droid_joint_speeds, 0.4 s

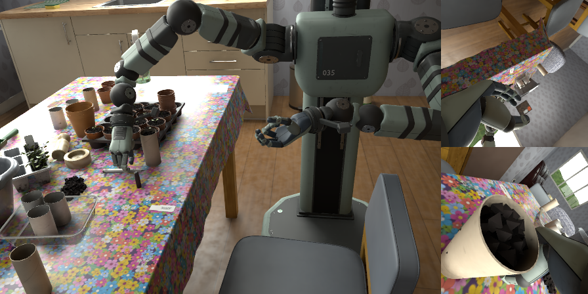R joints 129 39 -55 81 -58 -8 -38, 424 -572 13, 1 -1 -100, 99 13 0, 13, tips 14 21 90, 14 57 91, 5 36 62, -9 34 55. L joints 58 15 102 110 0 32 73, 475 -191 170, 53 -65 54, -11 58 81, 27, tips 12 -20 105, 20 -59 105, 5 -59 105, -9 -34 56. Torso joints 574. Camera 1240 -122 548, -85 -20 -48, -19 98 -7

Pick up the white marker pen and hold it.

[-0.05, 0.02, 0.04, -0.02, 0.02, 0.02, -0.01, 0.85, 0.000, 0.000, 0.000, 0.000, 0.000, 0.000, 0.000, 0.000, 0.000, 0.000, 0.000, 0.000, 0.00, 0.00, 0.00, 0.00, 0.00, 0.00, 0.00, 0.67, 0.000, 0.000, 0.000, 0.000, 0.000, 0.000, 0.000, 0.000, 0.000, 0.000, 0.000, 0.000, 0.000]
